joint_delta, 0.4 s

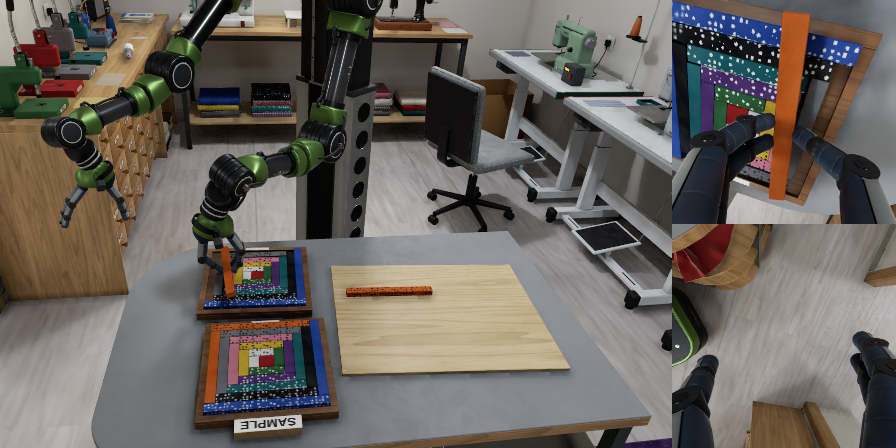R joints -9 45 40 14 -110 22, 685 -99 97, 20 2 -98, 96 -22 19, 126, tips 0 -75 146, 12 74 147, -12 74 147. L joints 8 13 89 19 -79 138, 563 273 73, -16 11 -98, 81 -55 -19, 15, tips 0 16 145, 12 -16 146, -12 -16 147. Torso joints 732. Base. Camera 1182 1123 828, -65 -55 -52, -66 75 4

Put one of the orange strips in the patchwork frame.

R500499502500499500500 L442521465508499475485t500493497i500507497m500507498 B500500500
